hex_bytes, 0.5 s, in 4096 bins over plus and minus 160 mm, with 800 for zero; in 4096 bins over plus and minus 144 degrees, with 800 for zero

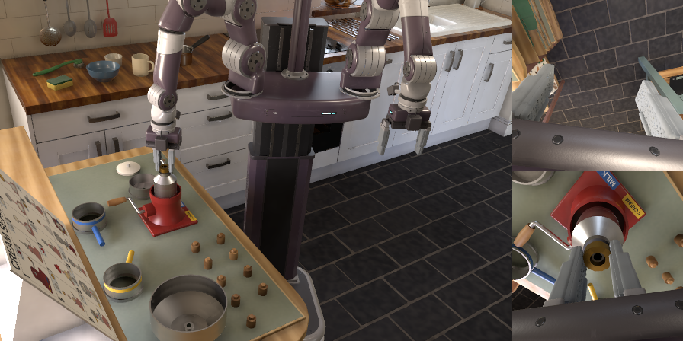R -218 811 1288, 0 100 0, 100 0 -6, 29. L 425 649 1179, 0 100 0, 99 0 12, 94. Base. Camera 1012, 3 53 85, 100 -6 0

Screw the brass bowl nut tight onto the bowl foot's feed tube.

803805802802803B94C977FD804802800800800000800800800
